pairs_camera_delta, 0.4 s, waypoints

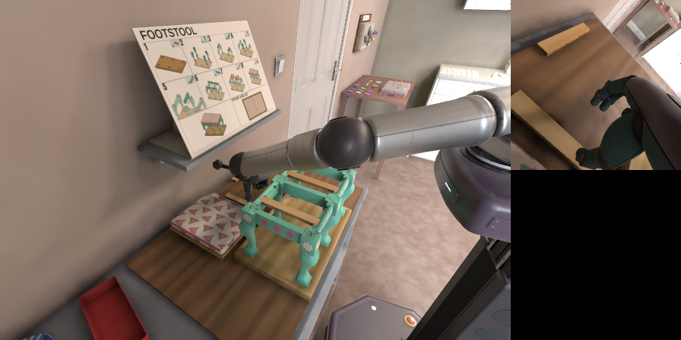R -10 88 965, 2 81 59, 36 -56 75, 62, tips 15 9 124, 24 85 125, 6 86 125, -10 40 66, -22 39 60. Base. Camera 659, 1 -84 -55

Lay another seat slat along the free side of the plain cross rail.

position x=+2 y=+11 z=-6 rotation rx=-2.8 ry=+9.1 rz=+8.7 thumb thumb_x=+0 thumb_y=+0 thumb_z=+0 index index_x=+0 index_y=+0 index_z=+0 middle middle_x=+0 middle_y=+0 middle_z=+0 ring ring_x=+0 ring_y=+0 ring_z=+0 little little_x=+0 little_y=+0 little_z=+0
